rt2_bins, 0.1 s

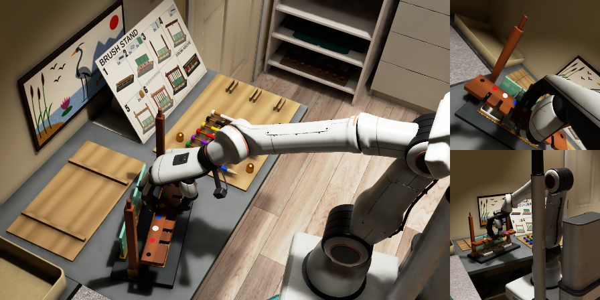R 513 25 1031, 8 2 -100, 99 13 9, 44, tips 21 36 176, 34 101 177, 9 101 178, -14 60 79, -31 60 72. Base. Camera 221 838 2159, 13 -67 -73, -96 -26 7

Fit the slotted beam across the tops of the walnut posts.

0 128 128 135 128 128 128 200 128 128 128 128 128 128 128 128 128 128 128 128 128 128 128 128 128 128
